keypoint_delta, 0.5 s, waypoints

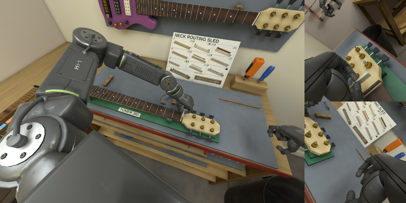R 437 436 152, -1 100 0, -2 0 100, 18, tips 14 18 91, 14 60 91, 6 36 62, -8 34 56, -18 32 50. L 159 509 327, 8 100 0, -93 7 35, 0, tips 15 -30 91, 16 -44 92, 6 -38 53, -8 -36 47, -18 -35 43. Base. Head 33 52. Camera 618, 0 79 61, 100 0 0

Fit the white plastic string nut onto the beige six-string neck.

R500500500500501495500501504t500500500m500500500r500500499l500500500 L500537500496500502504499499t500495498i501506497r500501501l500500500 B500500500
